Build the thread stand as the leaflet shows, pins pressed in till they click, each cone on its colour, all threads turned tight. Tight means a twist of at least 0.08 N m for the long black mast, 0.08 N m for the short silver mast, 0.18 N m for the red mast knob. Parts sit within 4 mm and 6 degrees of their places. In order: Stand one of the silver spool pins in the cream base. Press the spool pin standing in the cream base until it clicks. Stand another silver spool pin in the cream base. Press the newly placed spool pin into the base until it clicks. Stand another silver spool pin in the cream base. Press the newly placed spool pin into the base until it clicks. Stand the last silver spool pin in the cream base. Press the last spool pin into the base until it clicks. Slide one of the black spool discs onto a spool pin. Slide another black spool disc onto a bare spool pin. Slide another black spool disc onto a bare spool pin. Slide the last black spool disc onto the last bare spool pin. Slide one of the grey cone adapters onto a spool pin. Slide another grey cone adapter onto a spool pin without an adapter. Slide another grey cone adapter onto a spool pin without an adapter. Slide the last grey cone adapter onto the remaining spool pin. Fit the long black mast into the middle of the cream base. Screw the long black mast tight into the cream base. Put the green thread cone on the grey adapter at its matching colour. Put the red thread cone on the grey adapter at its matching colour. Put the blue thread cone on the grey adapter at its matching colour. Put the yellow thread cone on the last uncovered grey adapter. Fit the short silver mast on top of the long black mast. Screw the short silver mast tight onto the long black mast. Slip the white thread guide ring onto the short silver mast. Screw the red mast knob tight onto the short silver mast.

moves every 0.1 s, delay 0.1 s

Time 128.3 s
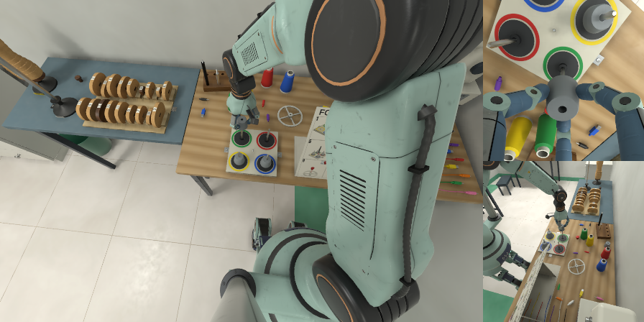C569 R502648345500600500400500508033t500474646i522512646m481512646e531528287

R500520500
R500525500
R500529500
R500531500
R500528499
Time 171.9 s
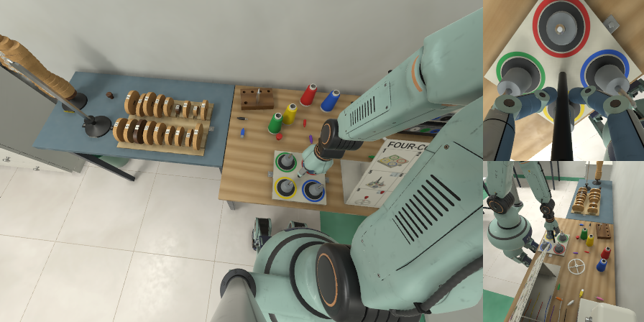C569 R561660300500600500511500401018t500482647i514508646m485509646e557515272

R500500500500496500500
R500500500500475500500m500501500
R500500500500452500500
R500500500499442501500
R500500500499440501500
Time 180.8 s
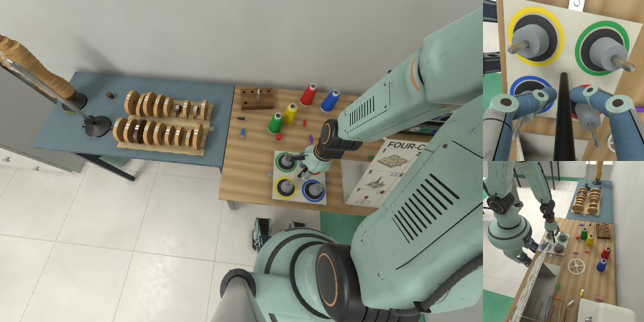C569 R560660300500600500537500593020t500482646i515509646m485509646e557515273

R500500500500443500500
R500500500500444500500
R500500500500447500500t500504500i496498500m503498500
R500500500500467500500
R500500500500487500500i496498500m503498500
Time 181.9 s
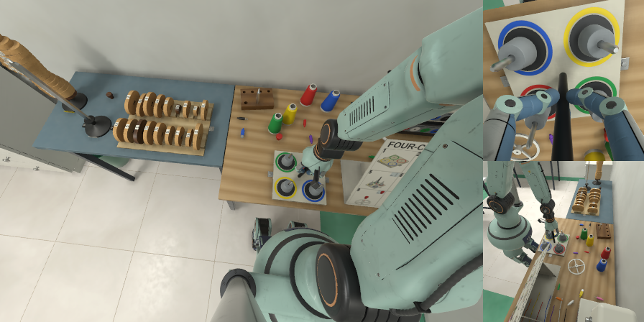C569 R560660300500600500431500572010t500487645i510506646m488507646e557515273

hold
R501499500500522500500t500513494
R501499500500545500500i483491489
R500499500500554500500t500513493i482490488m519489488
R500499500500553500500t500515491i479488485m521487485
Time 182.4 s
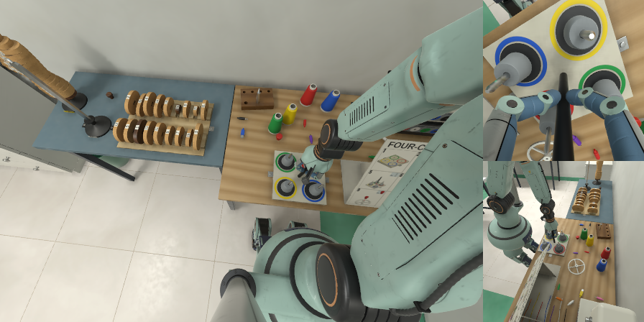C569 R560660300500600500475500597009t500488646i510506646m488507646e557515273

R500499500500554500500t500517490i477487483m523486483
R500499500500554500500t500518489i476487482m524485482
R501499500500554500500
R501499500500555500500
R500499499500554500500
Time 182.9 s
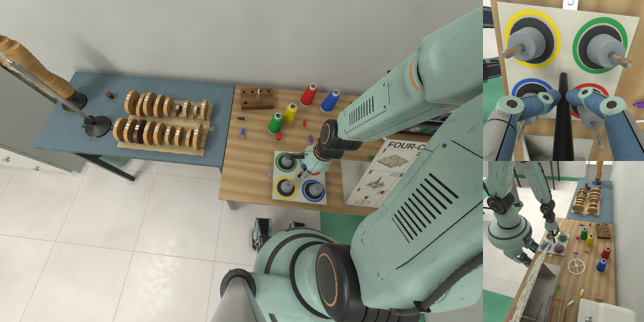C569 R560660300500600500569500573009t500488645i510506646m489507646e557515273

R500499499500551500500
R501499499499537500500
R500499499499523500500
R500499499500518500500
R500499499500516500500
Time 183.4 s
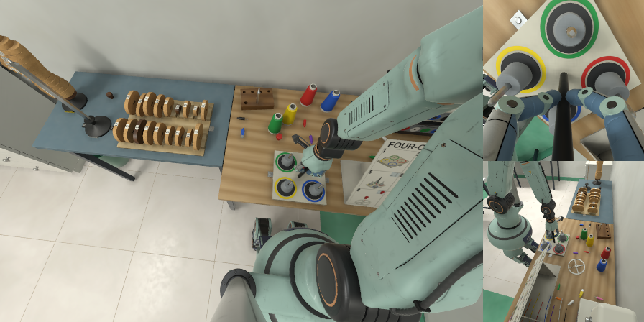C569 R560661300500600500598500521009t500488645i510506646m489507646e557515273

R500499499500515500500
R500499499500515499500
R500499499500516499500
R500499499500516500500i474488482m522484483
R500499499500516500500
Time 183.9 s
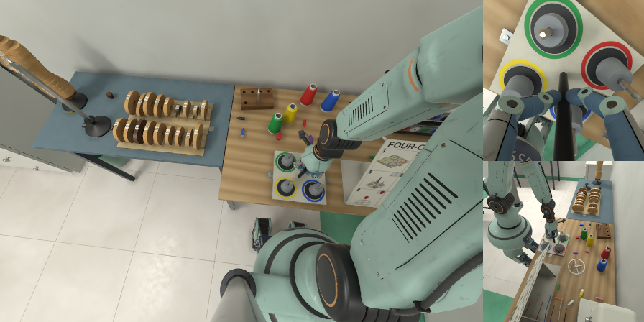C569 R560661300500600500599500488009t500488645i511505646m490508645e557515273

R500499499500515500500
R500499499500515500500
R500499499500516500500
R500499499500516500500i473490481m520481483
R500499499500516500500
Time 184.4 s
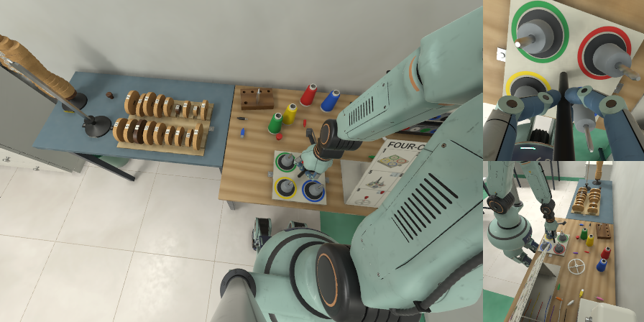C569 R560661300500600500593500462009t500488645i512504646m491509645e557515273

R500499500500516500500i472492481m519480483
R500499500500515500500
R500499500500511500500i471493481m518480483
R500499500500507500500
R500499500500506500500
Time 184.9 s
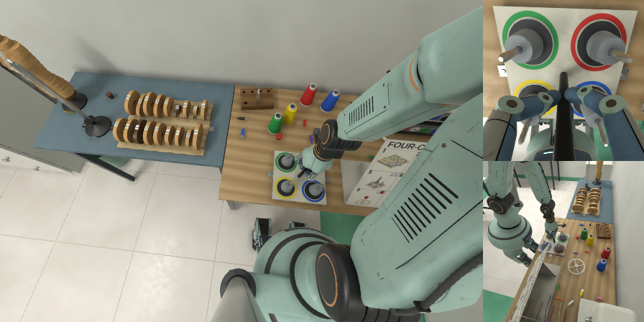C569 R560661300500600500580500441009t500488645i512503646m491509645e557515273

R500499499500506500500i470494481m517478484
R500499499500506500500
R500499500500505500500
R500499500499505500500t501518489i470495480m517478483
R500499499500506500500
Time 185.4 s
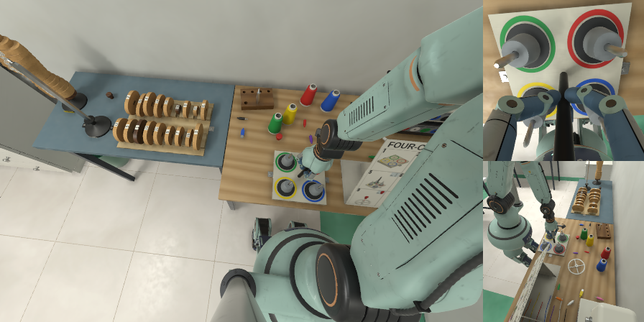C569 R560661300500600500574500433009t500488645i512503646m491509645e557515273

R500499499500506500500t501518489i469496480m517477483
R500500500500499500500
hold
Rt501518490i469497481m516476483
hold
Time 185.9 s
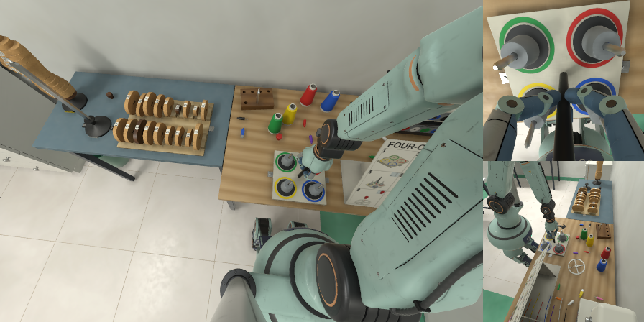C569 R560660300500600500573500432011t500487646i513504646m490509646e557515273

hold
Rt501514492i476494485m515483487
Rt500505498i491499497m505494497
Rt500499500i501501500m499500500
Rt500497500i502502500m497501500
Rt500496500i503503500m496502500
Rm497501500
Rm498501500
Rt500499500i502502500m498500500
Rt500498500i502502500m497500500
Ri502503500
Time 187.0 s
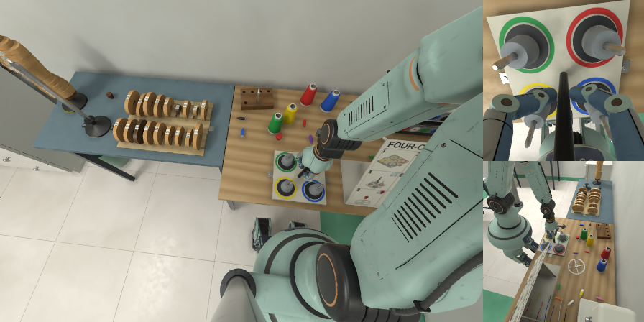C569 R560661300500600500573500431019t500483646i516507646m486511646e557515273

Rt500498501m498499501
hold
hold
R500486500
R500471500
R500457500
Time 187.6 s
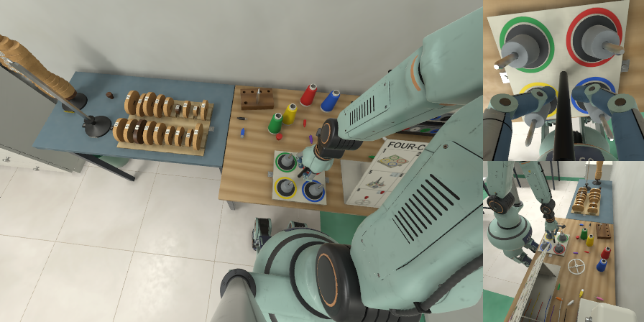C569 R560656300500600500573500431023t500480647i518510646m483510647e557512266

R500449501500499500500t500494500i504503500m495503500
R499449503500492500500t500482500i515509500m484509500
R497459506499484500500t500482500i515509500m484509500
R495474514499474500500
R493490520499466500500
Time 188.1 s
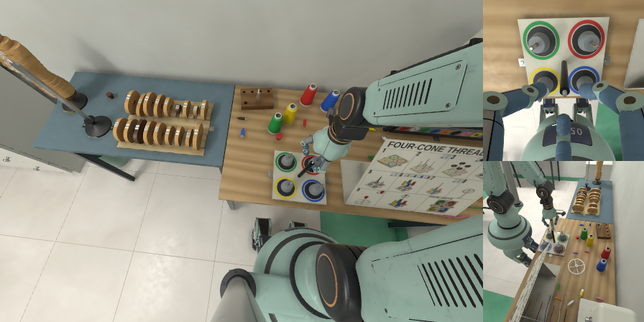C569 R560634302500600500580500441050t500466647i528516647m472516647e554505246

R492501523499462500500
R492506523500462501500
R492509523500462501500
R492509522500462500500
R492509522501462500500
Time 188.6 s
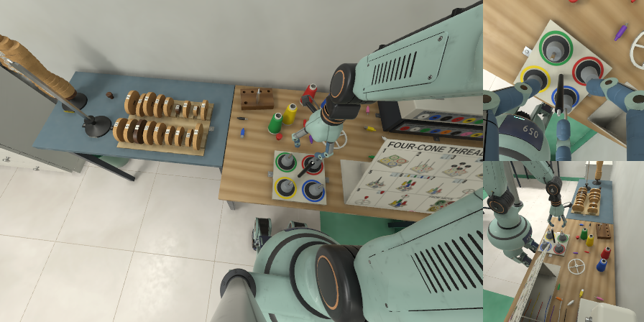C569 R556633313500600499600500504061t500462647i533519646m467519647e554507255

R492509522501462501500
R492509522500462501500
R492509522500462500500
R492509522501462500500
R492509521501463501500
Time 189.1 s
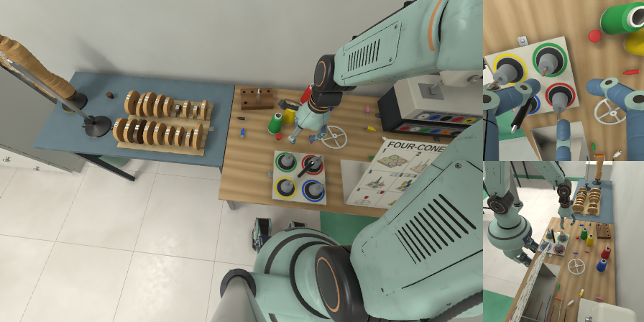C569 R551639326500600499568500574061t500462647i533519646m467519647e553513269

R492509521500463501500
R492509522500462500500
R492509522500461500500
R492509522500461500500
R492509522501462501500
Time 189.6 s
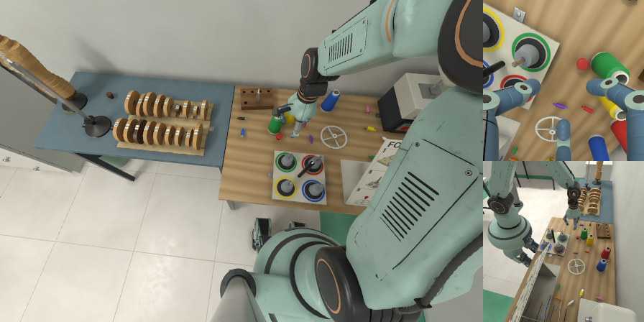C569 R548643337500600499511501599061t500462647i533519646m467519647e552518277

R492509521501463501500
R492509521501462500500
R492509522500461500500
R492509522500462500500
R492510522501463500500
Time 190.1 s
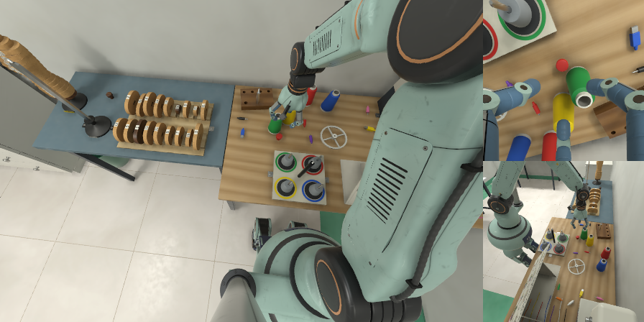C569 R544648349500600499443501582061t500462647i533519646m467519647e549525287

R493509520501467500500
R494507518500473500500
R496504511500484500500
R498502504
R500500500
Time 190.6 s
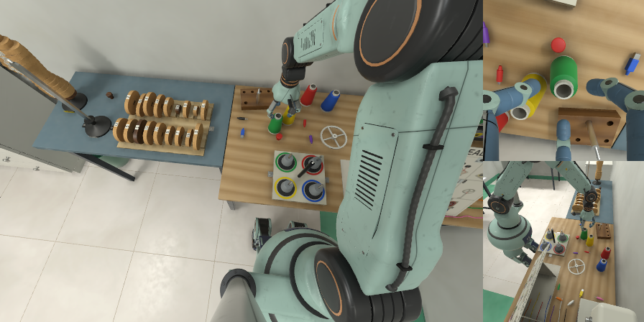C569 R540652358500600499409501542061t500462647i533519646m467519647e548532294

hold
R500501500
R500508501
R500516502
R500523501
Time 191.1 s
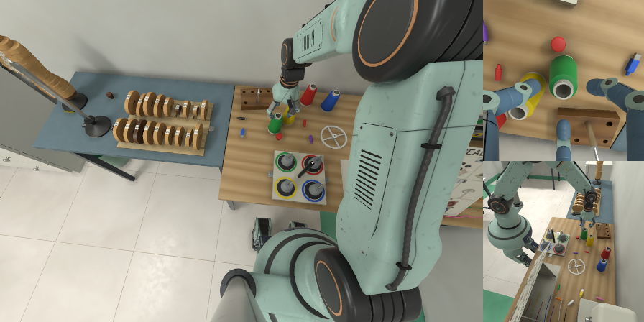C569 R540653359500600500409500542061t500462647i533519646m467519647e547533295

R500526500t500504500i497498500m503498500
R500523500t500504499i496498499m505497499
R500516500t500503500i497498500m503498500
R500508500t500504499i495497499m505497499
Rt500499500i501500500m501500500
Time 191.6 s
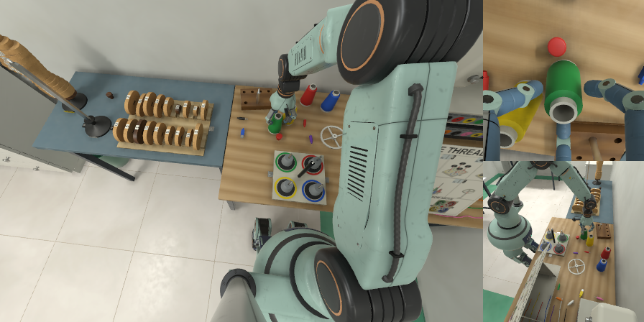C569 R540665359500600499409500542054t500465646i530517646m470517646e547539300

Rt500500501i500500501m499500500
Rt500504501i497498501m504498501
Rt500505500i497498500m504498500
Rt500506500i495498500
Rt500506500i495498500m505497500
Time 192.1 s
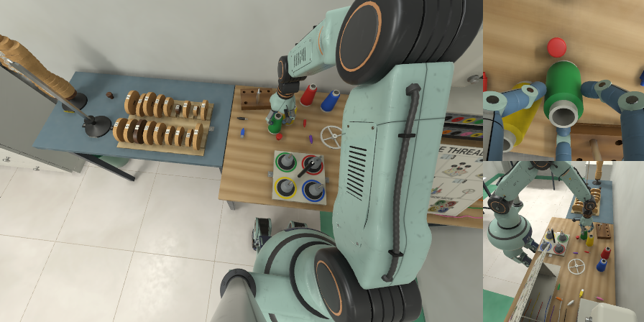C569 R540666359500600500409500542045t500470647i527515647m474515647e547540300

Rt500505500i496498500
Rt500502500i499499500m501499500
Rt500505497i494496497m506497497
R500501500t500510496i488493495m511494495
Rt500512495i485491493m514492493
Ri486491494m513492494
